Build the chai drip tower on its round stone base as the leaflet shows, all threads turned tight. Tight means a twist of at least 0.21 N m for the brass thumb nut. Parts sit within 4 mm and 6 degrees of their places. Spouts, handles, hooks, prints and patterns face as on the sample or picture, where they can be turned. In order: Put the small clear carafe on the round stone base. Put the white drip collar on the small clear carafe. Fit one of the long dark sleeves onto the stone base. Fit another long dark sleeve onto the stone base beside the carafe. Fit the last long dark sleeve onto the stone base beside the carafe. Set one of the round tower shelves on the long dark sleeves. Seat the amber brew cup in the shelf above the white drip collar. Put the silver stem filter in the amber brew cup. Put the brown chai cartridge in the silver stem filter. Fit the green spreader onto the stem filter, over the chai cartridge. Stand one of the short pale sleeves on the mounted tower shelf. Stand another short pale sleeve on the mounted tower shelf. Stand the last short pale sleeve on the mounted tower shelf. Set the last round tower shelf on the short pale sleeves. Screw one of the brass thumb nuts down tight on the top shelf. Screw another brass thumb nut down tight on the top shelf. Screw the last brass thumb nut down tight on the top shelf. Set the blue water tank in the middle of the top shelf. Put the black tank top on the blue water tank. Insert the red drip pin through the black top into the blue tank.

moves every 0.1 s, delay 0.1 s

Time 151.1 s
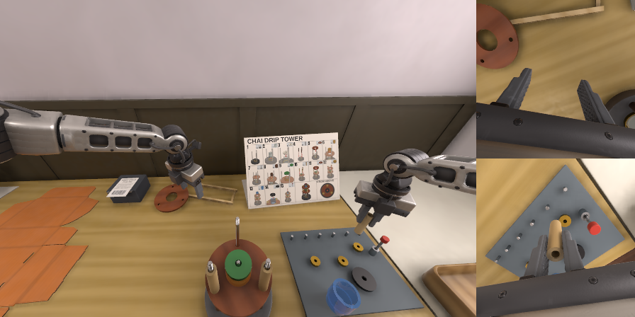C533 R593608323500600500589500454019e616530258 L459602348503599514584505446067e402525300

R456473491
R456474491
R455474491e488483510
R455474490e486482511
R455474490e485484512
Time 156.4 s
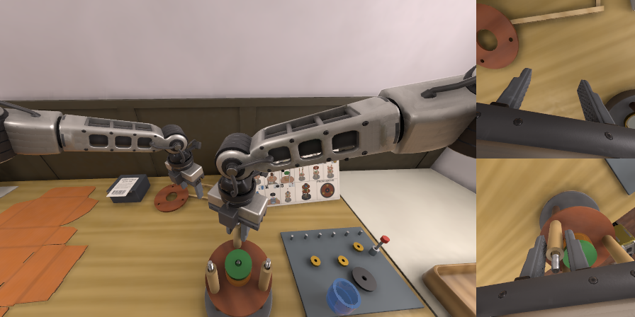C533 R499591303500600501588501453027e565512286 L459602348503599514584505446067e403525300

R500478500
R500470501
R501464501
R503463501
R511471503499498500500
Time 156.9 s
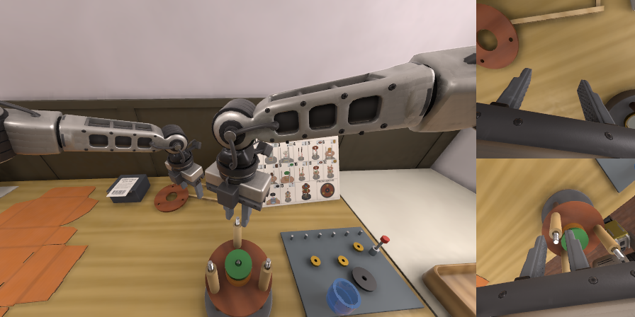C533 R499576303500600500588500453027e567507283 L459602348503599514584505446067e403525300

R521483506499495500500
R533496509500493500500e528500492
R542506511500491500505e534505491
R546513512500490500500e536511491
R546518512500490500507e534514491
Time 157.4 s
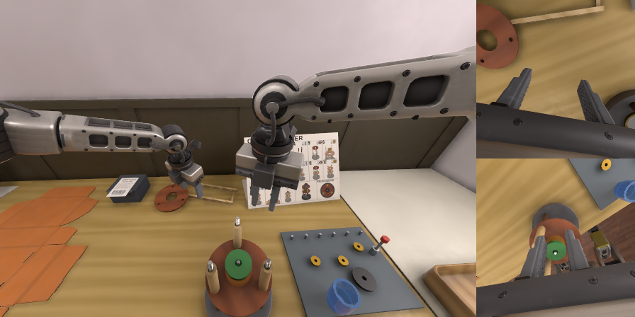C533 R515571307499600499593500464032e579505279 L459602348503599514584505446067e402525300

R545521513500491500500 L498497502
R545522513500491500500 L495496504
R545523512500491499500 L488503509
R544522512501490499506 L481514515
R544522512501490499500 L474525520
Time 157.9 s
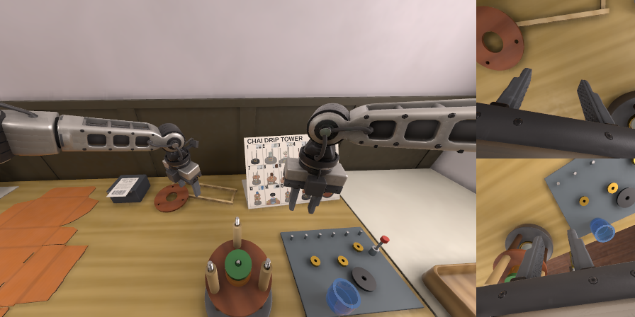C533 R540583314499600499598501482040e597515273 L456603351503599514584505446067e402525299

R544523512500491500500 L470532524
R544524512500491500500e517513488 L469535525500499500500
R542524512500491500500 L470535524
R537522510500492499500 L474532521
R529520508500494499500 L479529517
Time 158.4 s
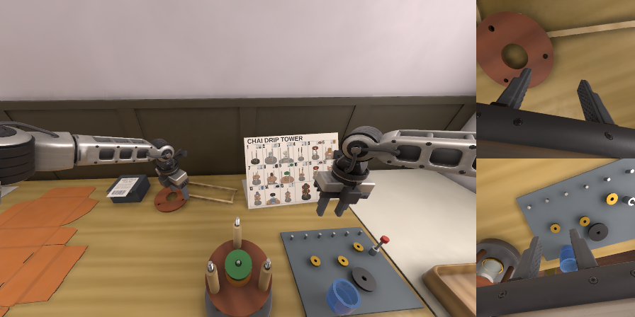C533 R564596321499600499600501499040e608523267 L439621364503599513584504447067e402535301

R519515506501496500500 L487522510
R510511503500498500500 L493514505
R504505501 L498506502
hold
L500500500
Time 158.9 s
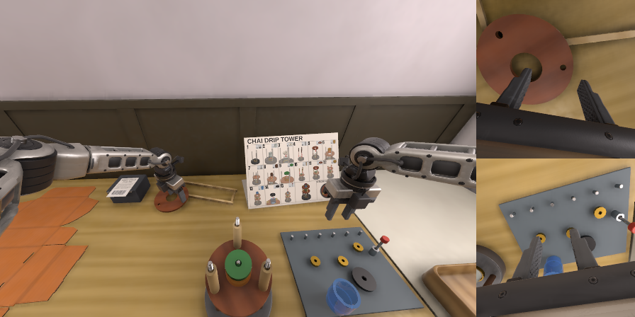C533 R572603323500600499600500505040e610528265 L434629368503599514584505447067e405541302

hold
hold
hold
L500500499
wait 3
L501504500
L501509500
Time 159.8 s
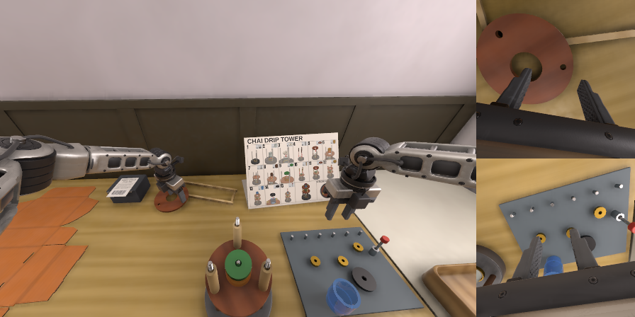C533 R572602323500600499600500504040e610528265 L434629368503599514584505447067e405541302

L501514500
L500517501
L500515500
L500510500
hold
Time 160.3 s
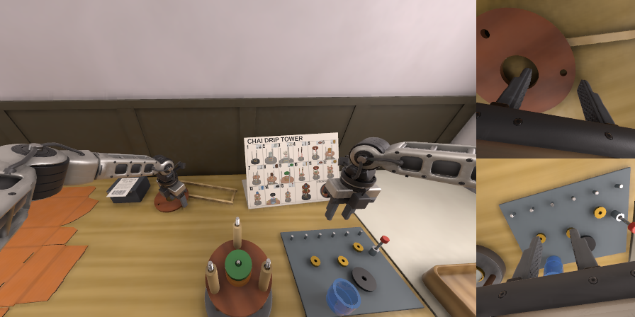C533 R572602323500600499600500504040e610528265 L435637368503599514584505447067e407545303

L500501500
L500500500500500500476
hold
hold
hold
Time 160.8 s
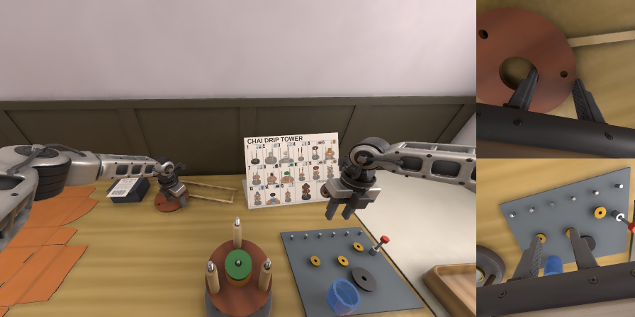C533 R572602323500600499600500504040e610528265 L435637368503599514584505446050e408546304

hold
L500500500500500500492
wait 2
L500495500
L501489500
L504483496
L509478490500501501500
Re500501500 L515472481499501501500e490478495
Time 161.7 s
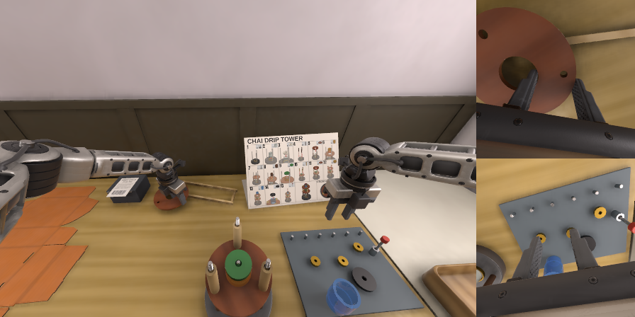C533 R572602323500600499600500504040e610528265 L436632366503599514584505446050e406543303

L521468475498501500500e489475492
L525465470498502500500
L527465468498502500500
L527465467498502501500
L528466466498502501500
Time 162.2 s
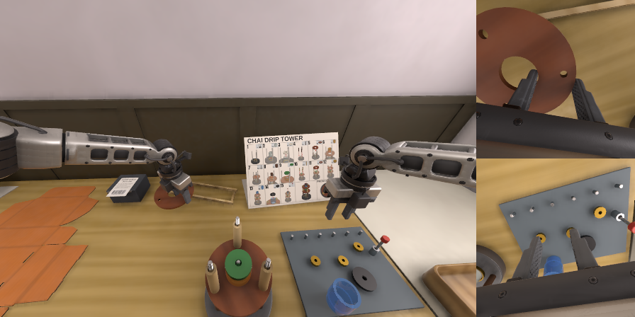C533 R572602323500600499600500504040e610528265 L449613351503599511583504444050e400531299

L528466467498502500500
L528466467498502500500
L529466466498502500500e505482500
L529467466498502501500e509480502
L529467466498502501500e511481503
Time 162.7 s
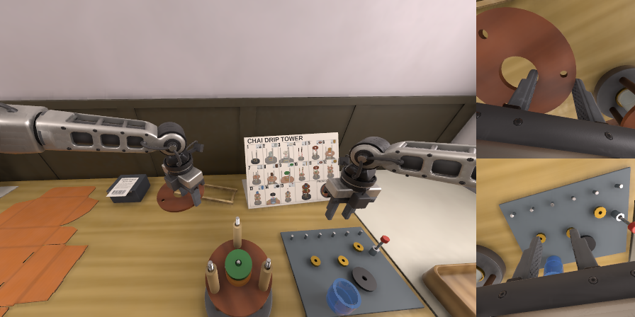C533 R572602323500600499600500504040e610528265 L464595333502600509580503441050e400522297

L529468466498502500500e513480503
L529469465498502500500e516480504
L530471464498502501500
L531473463498502501500
L532476463498502500500
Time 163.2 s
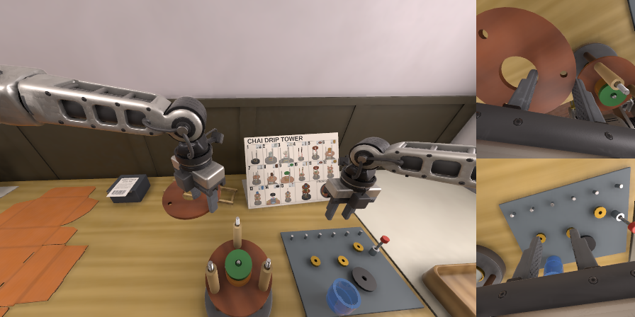C533 R572602323500600499600500504040e610528265 L480578313501600506578503438050e408511299

L533480462498502500500
L533484460497502500500
L534491460498503501500e539481504
L533497461498503501500e543483503
L530502464498502500500e540489502
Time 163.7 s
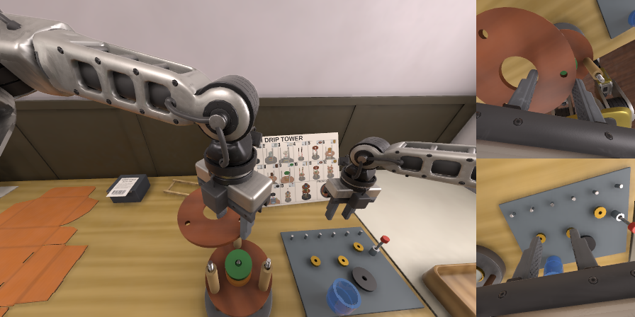C533 R572602323500600499600500504040e610528265 L499569292500600502575502434050e427501302

L525505470
L517507480499501500500
L509508490499501500500
L503505496
hold
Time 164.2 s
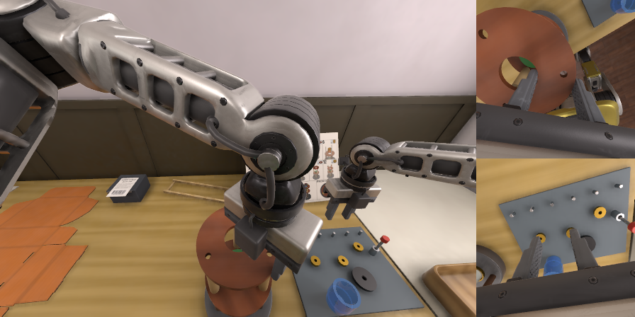C533 R572602323500600499600500504040e610528265 L508572280500600500574500433050e443498303

L500500500
hold
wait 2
L500503501
L500506502
L499508501
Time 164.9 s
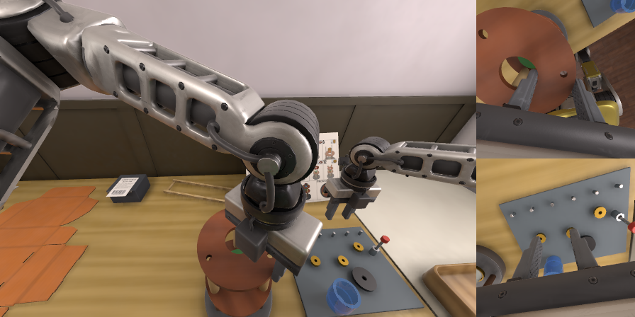C533 R572602323500600499600500504040e610528265 L509574280500600500574500433050e443498303

L499509500
L500509500
L501508500
L500508500
L500508500
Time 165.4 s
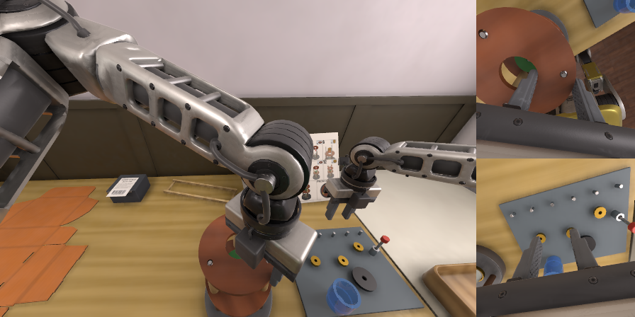C533 R572602323500600499600500504040e610528265 L508578280500600500574500433050e445500305

L500508500
L500507500
hold
hold
hold
L500500500501500500510
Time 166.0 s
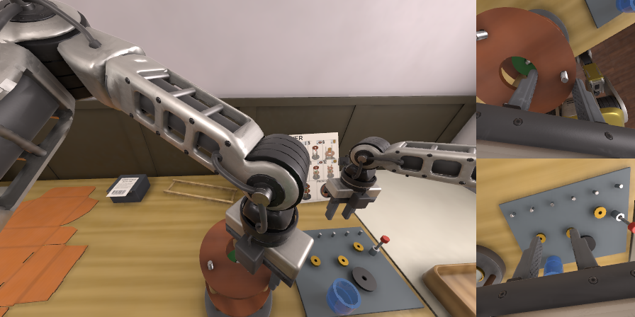C533 R572602323500600499600500504040e610528265 L508582280500600500574500433050e446502305

L500500500501500500508
L500500500500500500500
hold
hold
hold
L500494500
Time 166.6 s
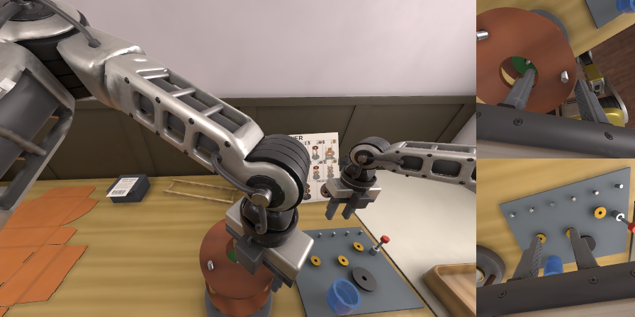C533 R572602323500600499600500504040e610528265 L508582280500600501574500433058e446501305

L500487500
L500480500
L499475501
L492477508
L484484517
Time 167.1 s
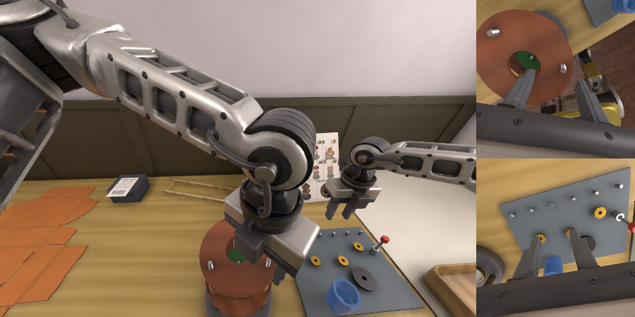C533 R572602323500600499600500504040e610528265 L508573280500600501574500433058e443498304

L475491528
L468495536
L464501539e455513495
L463506540500500500500e458515493
L463510540e463519493
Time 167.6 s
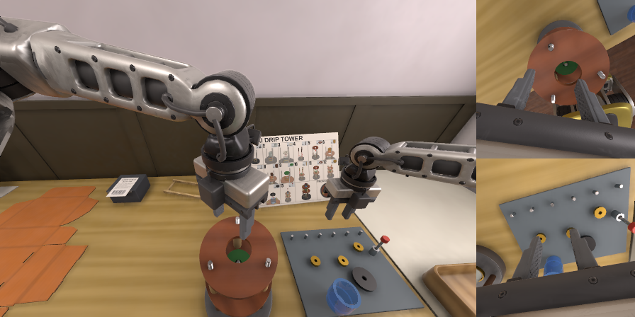C533 R572602323500600499600500504040e610528265 L492569298501600500574500433058e418504301

R500500500 L464514540e467520493
R500497499 L465518539e472519492
R501494497 L466520538
R504499492 L466521537
R508508486501500500500 L467523537
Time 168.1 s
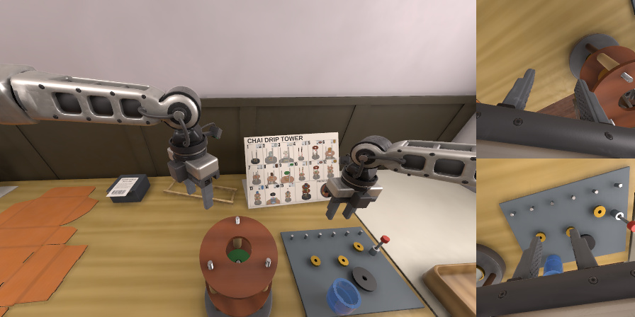C533 R572601322500600499600500505040e610527264 L474577318501600500574499433058e405513298

R511519479 L467525537
R513528475e513509484 L467525537
R512534476e510510487 L468526536
R509536480 L469526535
R506534487 L472525531
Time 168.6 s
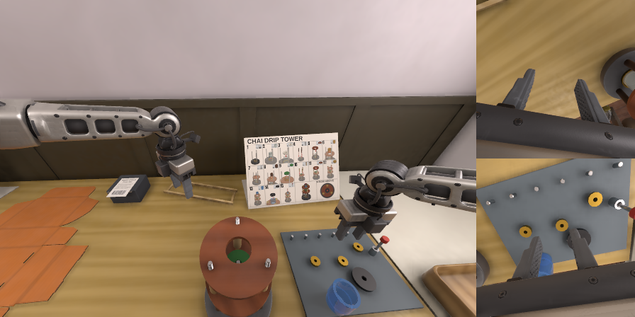C533 R577613311500600500600500505040e617531257 L456591338501600500574499433058e398523296

R503529494 L477522526
R502522497 L485518517
R501514499 L492512509
R500507500 L497506504
hold
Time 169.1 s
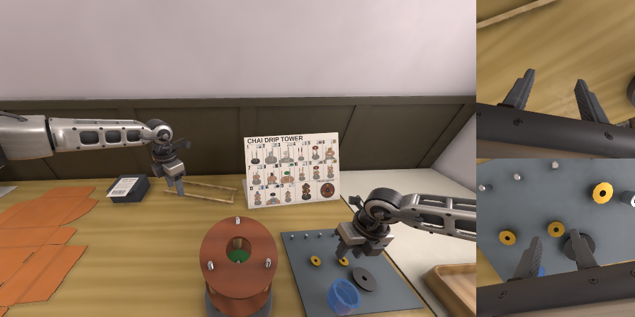C533 R579627307500600500600500504040e617537256 L445602350500600500574500433058e399528297

hold
hold
R501504500
R501510500
R501516499
R501519500500501500500
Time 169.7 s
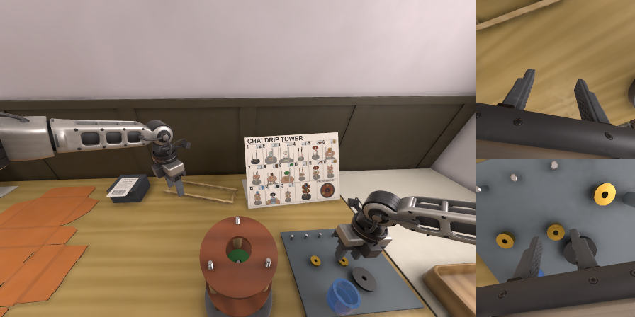C533 R579629307500600500600500505040e617538257 L444602350500600500574500433058e399528297

R500516500
R500510500
R500505500
hold
hold
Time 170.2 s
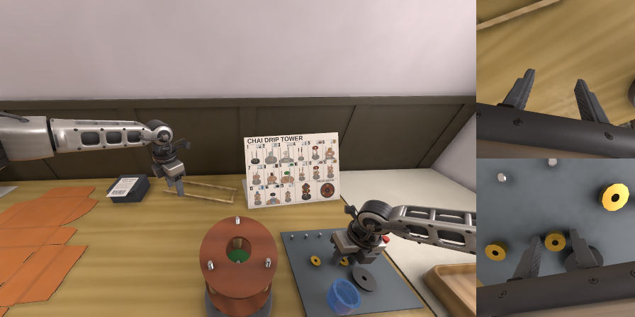C533 R580636307500600500600500504040e616542258 L444602350500600500574500433058e399528297

R500500500500500500479
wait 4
R500500500500500500492
hold
hold
R500494500
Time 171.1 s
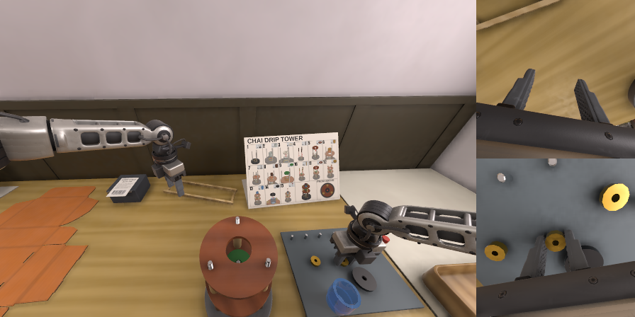C533 R580636307500600500600500504026e616542258 L444602350500600500574500433058e399528297

R500487500
R499476500
R498466499500499500500e504481494 Le500500500
R494456499500498500500
R490450497500498500500
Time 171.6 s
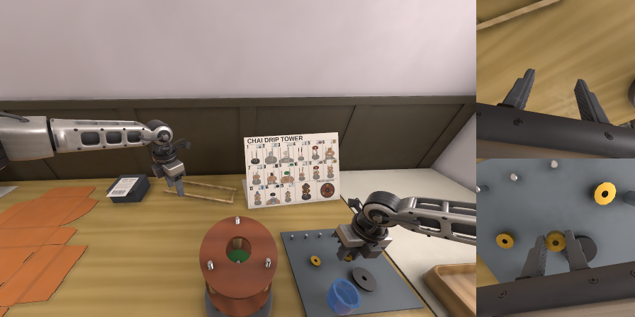C533 R579626307500600501600500504026e617537256 L444602350500600500574500433058e399528297

R486450495500497500500
R481452494499495500500
R475455493499493500500
R469458492500491500500e492477506
R464463490500490500500e488478511
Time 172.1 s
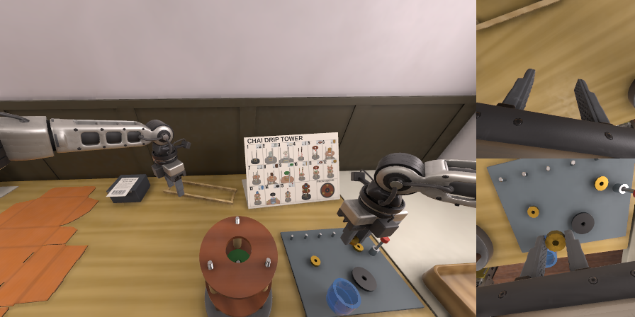C533 R570599305500600500599500513026e618526253 L444602350500600500574500433058e399528297

R461467489499489500500
R458472488499488500500
R455476487500488500500
R453480486500488500500
R452483486500487501500e470484523
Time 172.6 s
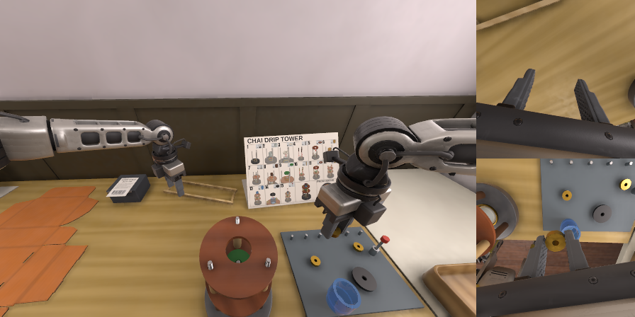C533 R548582298500600500594499533026e609515262 L444602350500600500574500433058e399528297

R451485486500487501500e469484522
R451486486500487501500e465486522
R452486486500487500500
R454487487500487500500
R456488488500488501500
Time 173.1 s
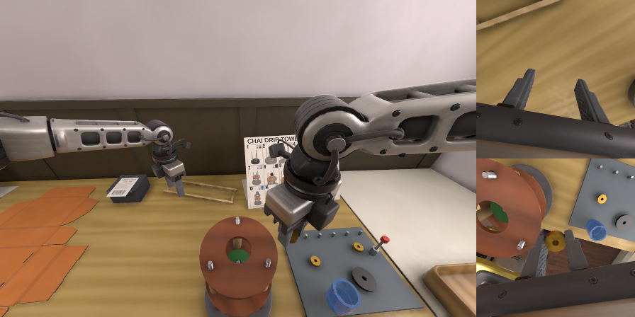C533 R521573290500600500583499556026e590507274 L444602350500600500574500433058e399528297

R458489488499488501500
R460490488500489500500e462492510
R461491489500490500500e463492507
R464493490500490501500e466495505
R469495491500491501500
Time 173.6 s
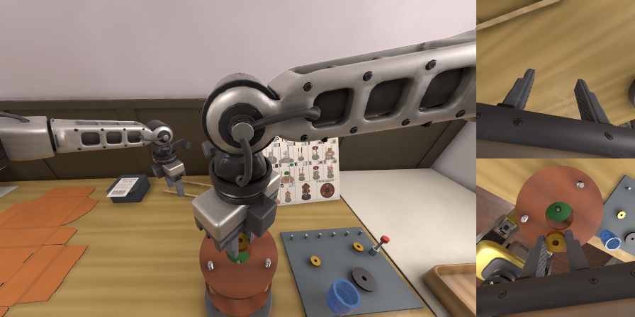C533 R498567283500600500569500573026e569503281 L444602350500600500574500433058e399528297

R478499493500494500500
R487502496500496500500
R494502499
hold
R500500500
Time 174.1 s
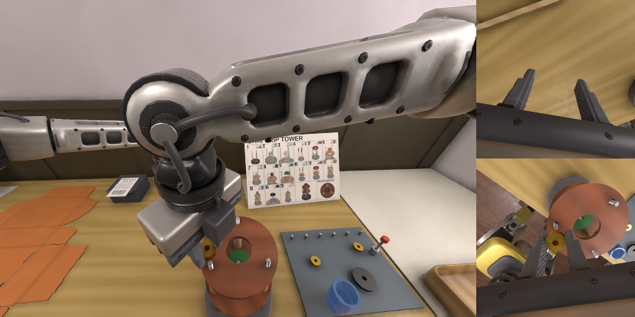C533 R487567280500600500561500580026e559503282 L445602350500600500574500433058e399528297

hold
R500501500
R500505500
R501509500
R501513500
R500514500
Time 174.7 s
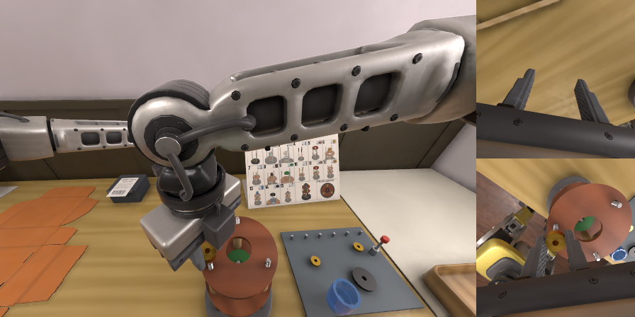C533 R487570280500600500561500579026e559504283 L444602350500600500574500433058e399528297

R500512500
R500510500
R500508500
R500507500
R500507500
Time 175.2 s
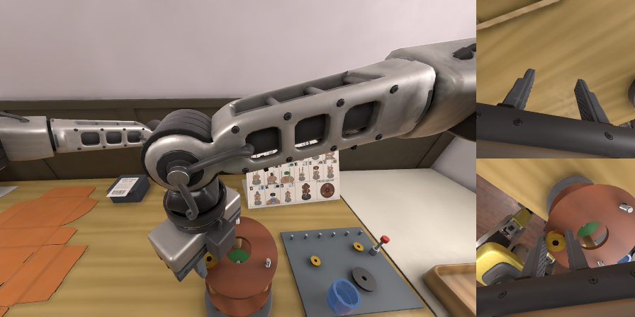C533 R487576280500600500561500579026e558507284 L444602350500600500574500433058e399528297

R500506500
R500503500
hold
hold
R500501500500522501490e499492496
R500501500500543501500
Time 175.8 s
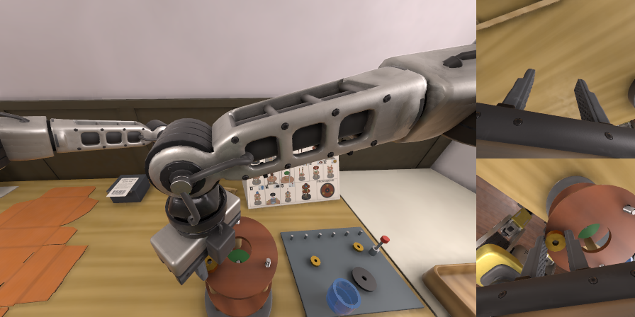C533 R487578280500600500561500579026e558508285 L444602350500600500574500433058e399528297

R500501500500551500500
R500501500500551500500
R500501500500551500500e495483491
R500501500500551500500
R500501500500552500500
